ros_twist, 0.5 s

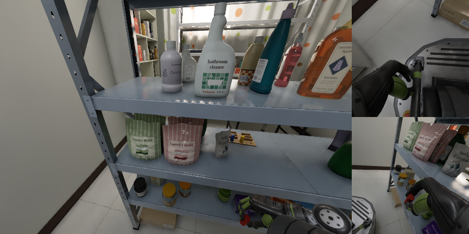R 147 -366 747, 14 39 -91, 96 18 22, 12, tips 15 34 124, 24 60 125, 6 62 125, -10 43 56, -22 42 51. L 61 180 320, -30 -48 -82, -74 -43 52, 17, tips 15 -30 124, 23 -62 125, 6 -63 125, -10 -41 66, -21 -39 60. Base. Head -29 29. Camera 96 -44 1286, 77 -42 -48, -48 -88 0

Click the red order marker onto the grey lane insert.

right_twist: {linear: {x: 0.000, y: 0.003, z: 0.002}, angular: {x: 0.00, y: 0.00, z: 0.00}}
right_gripper: {position: 0.000}
right_thumb: {thumb_x: 0.000, thumb_y: 0.000, thumb_z: 0.000}
right_index: {index_x: 0.000, index_y: 0.000, index_z: 0.000}
right_middle: {middle_x: 0.000, middle_y: 0.000, middle_z: 0.000}
right_ring: {ring_x: 0.000, ring_y: 0.000, ring_z: 0.000}
right_little: {little_x: 0.000, little_y: 0.000, little_z: 0.000}
left_twist: {linear: {x: 0.000, y: 0.002, z: -0.001}, angular: {x: -0.01, y: 0.00, z: 0.00}}
left_gripper: {position: 0.017}
left_thumb: {thumb_x: 0.000, thumb_y: 0.000, thumb_z: 0.000}
left_index: {index_x: 0.000, index_y: 0.000, index_z: 0.000}
left_middle: {middle_x: 0.000, middle_y: 0.000, middle_z: 0.000}
left_ring: {ring_x: 0.000, ring_y: 0.000, ring_z: 0.000}
left_little: {little_x: 0.000, little_y: 0.000, little_z: 0.000}
cmd_vel: {linear: {x: -0.006, y: -0.051}, angular: {z: -0.083}}
head: {pan: 0.00, tilt: 0.00}
